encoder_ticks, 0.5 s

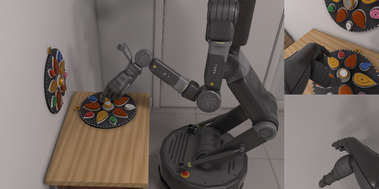R joints 87 36 -64 118 -158 73 -37, 548 -42 1312, 62 76 -19, 78 -61 11, 96, tips 15 -12 123, 21 106 124, 4 106 125, -13 107 122, -28 104 102. L joints -3 16 5 123 -11 -85 76, 419 355 861, 41 -16 -90, -37 -93 0, 46, tips 15 -6 125, 15 -89 126, 6 -44 73, -10 -41 65, -22 -39 59. Torso joints 334. Base. Camera 0 1349 1685, 21 -76 -61, -96 -27 0
3041,2462,1319,3390,251,2875,1625,96,15,-12,123,21,106,124,4,106,125,-13,107,122,-28,104,102,2018,2228,2100,3444,1928,1085,2917,46,15,-6,125,15,-89,126,6,-44,73,-10,-41,65,-22,-39,59,334,0,0,2048

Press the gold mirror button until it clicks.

3042,2462,1319,3389,252,2876,1625,96,15,-12,123,21,106,124,4,106,125,-13,107,122,-28,104,102,1990,2303,2242,3580,2073,967,2853,54,15,1,124,14,-94,125,6,-44,74,-10,-40,66,-21,-39,60,334,0,0,2048
